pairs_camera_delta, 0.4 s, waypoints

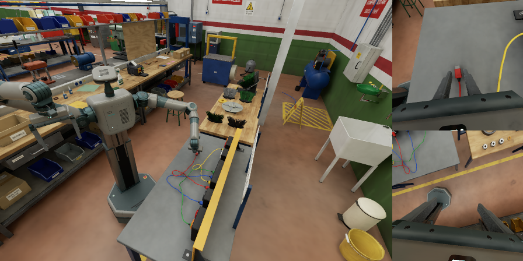R -644 54 850, -5 80 59, -73 38 -57, 128. L 5 211 1692, 8 41 91, 97 19 -17, 36. Base. Camera 1210, 5 -80 -59

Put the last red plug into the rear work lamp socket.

R: position x=+0 y=+1 z=+0 | L: position x=-1 y=+16 z=+12 rotation rx=-0.1 ry=+0.1 rz=+0.0 | base forward=+0 left=+0 turn_left=+0.0
